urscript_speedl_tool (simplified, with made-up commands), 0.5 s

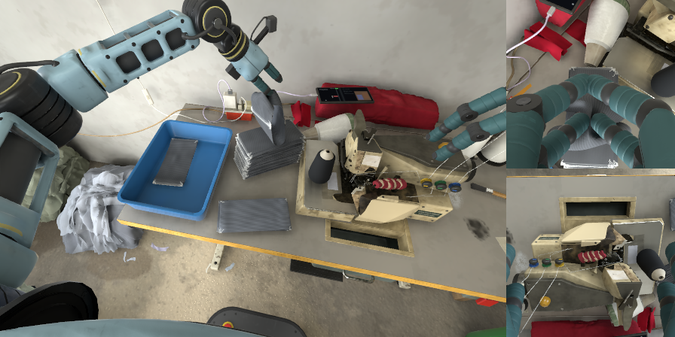R 330 243 211, 0 100 0, -98 0 20, 112, tips 19 -66 131, 19 66 131, -19 66 131, -19 -66 131. L 47 334 508, 58 77 28, 44 0 -90, 0, tips 19 3 131, 19 -6 132, -19 -8 132, -19 8 132. Camera 617, 0 80 59, 100 0 0

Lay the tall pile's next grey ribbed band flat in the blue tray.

right: speedl(in_tool([0.001, 0.001, 0.000, 0.00, 0.00, 0.00]), a=5)
right: rq_move(0)
right: set_thumb([0.000, 0.000, 0.000])
right: set_index([0.000, 0.000, 0.000])
right: set_middle([0.000, 0.000, 0.000])
right: set_ring([0.000, 0.000, 0.000])
left: speedl(in_tool([-0.104, -0.048, -0.095, 0.44, -0.01, -0.54]), a=5)
left: rq_move(255)
left: set_thumb([0.000, 0.000, 0.000])
left: set_index([0.000, 0.000, 0.000])
left: set_middle([0.000, 0.000, 0.000])
left: set_ring([0.000, 0.000, 0.000])
